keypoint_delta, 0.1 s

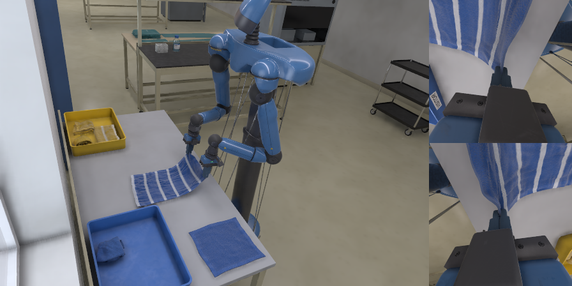R -40 1111 1610, -14 99 -7, -89 -15 -44, 5. L 69 1111 1399, -13 99 -7, 88 15 44, 3. Base. Camera 2045, 6 54 84, 99 -11 0

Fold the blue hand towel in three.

R507505504504499501512502505 L512505505502499503510502506 B500500500
